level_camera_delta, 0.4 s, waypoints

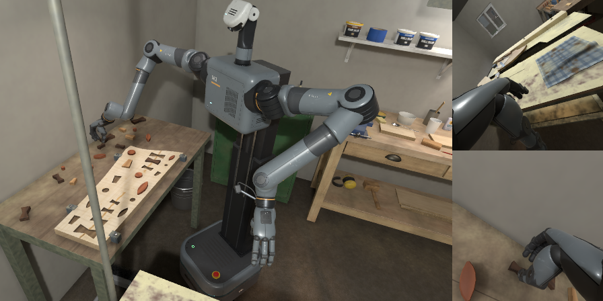R -587 831 1291, 0 100 0, -92 1 40, 25, tips 17 26 123, 25 67 124, 6 67 124, -13 40 67. L 174 740 596, 0 100 0, -4 0 100, 96, tips 17 13 122, 29 -106 123, 6 -107 125, -18 -107 121. Base. Camera 1725, 6 54 84, 99 -11 0

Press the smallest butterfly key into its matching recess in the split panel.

R501509500500500500499t500500500i500500500r500500500 L500500500 B500500500
